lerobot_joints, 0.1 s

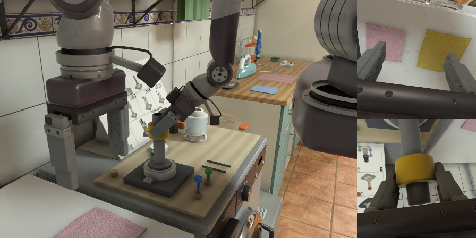R joints -22 40 36 101 0 -42 0, 495 -9 1020, 65 27 -71, -38 92 0, 57. L joints 31 19 23 106 0 31 -31, 364 374 1131, 0 0 -100, 0 100 0, 94. Torso joints 901. Base. Camera 86 666 1339, 43 -83 -35, -89 -46 2
{"right_j1.pos": -22.3, "right_j2.pos": 40.2, "right_j3.pos": 36.4, "right_j4.pos": 100.8, "right_j5.pos": -0.2, "right_j6.pos": -42.2, "right_j7.pos": -0.2, "right_grip.pos": 60, "left_j1.pos": 31.3, "left_j2.pos": 18.9, "left_j3.pos": 23.5, "left_j4.pos": 106.3, "left_j5.pos": 0.1, "left_j6.pos": 31.3, "left_j7.pos": -31.4, "left_grip.pos": 100, "t1.pos": 901.0, "forward.pos": 0.0, "left.pos": 0.0, "turn_left.pos": 0.0}

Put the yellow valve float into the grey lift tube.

{"right_j1.pos": -22.2, "right_j2.pos": 48.7, "right_j3.pos": 37.9, "right_j4.pos": 94.3, "right_j5.pos": -0.3, "right_j6.pos": -45.7, "right_j7.pos": -0.2, "right_grip.pos": 50, "left_j1.pos": 31.4, "left_j2.pos": 18.9, "left_j3.pos": 23.5, "left_j4.pos": 106.4, "left_j5.pos": 0.1, "left_j6.pos": 31.3, "left_j7.pos": -31.4, "left_grip.pos": 100, "t1.pos": 901.1, "forward.pos": 0.1, "left.pos": 0.1, "turn_left.pos": 0.0}
